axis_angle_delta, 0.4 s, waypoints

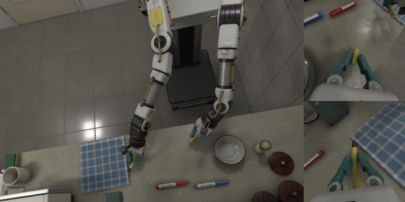R 714 -384 50, 65 -36 -66, -49 -87 0, 13. L 657 -106 51, 41 -62 -67, -84 -55 0, 13. Camera 854 -178 992, -39 -9 -92, 13 98 -15

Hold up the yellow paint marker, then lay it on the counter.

right position: -0.1 0.0 0.1; gripper: 0.0
left position: 0.0 0.0 0.0; rotation: -0.43 0.18 0.89 0.1; gripper: 0.0
